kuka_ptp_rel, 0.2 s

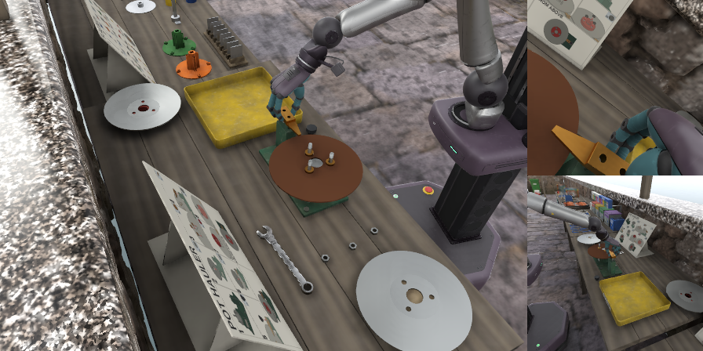R joints 26 28 25 85 2 34 -22, 644 -29 930, 0 -1 -100, 97 23 0, 22, tips 16 28 124, 23 65 125, 5 65 124, -10 43 56, -22 42 51. Torso joints 537. Base. Camera 916 858 1674, -16 -66 -73, -98 22 1

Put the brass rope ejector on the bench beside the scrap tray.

PTP_REL {A1 -2.55, A2 1.98, A3 -1.74, A4 -5.91, A5 -1.61, A6 3.39, A7 2.65}
GRIP(7.0)
SET_thumb({thumb_x -0.4, thumb_y 1.2, thumb_z 0.0})
